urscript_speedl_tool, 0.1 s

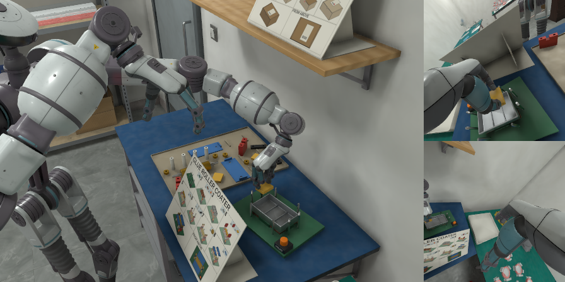R -125 474 808, 0 100 0, 93 0 -38, 119, tips 21 -14 152, 30 130 154, 6 130 155. L 141 961 1131, -2 100 -2, 79 2 62, 17, tips 21 -33 153, 23 -85 155, 9 -55 79. Base. Camera 1118, -3 56 83, 100 6 0

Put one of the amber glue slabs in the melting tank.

speedl(in_tool([0.000, 0.000, 0.000, 0.00, 0.00, 0.00]), a=5) # right
rq_move(0) # right
set_thumb([0.000, 0.000, 0.000]) # right
set_index([0.000, 0.000, 0.000]) # right
set_middle([0.000, 0.000, 0.000]) # right
speedl(in_tool([-0.011, 0.002, 0.038, 0.00, 0.00, 0.00]), a=5) # left
rq_move(251) # left
set_thumb([0.000, 0.000, 0.000]) # left
set_index([0.000, 0.000, 0.000]) # left
set_middle([0.000, 0.000, 0.000]) # left
set_base([0.000, 0.000, 0.00])
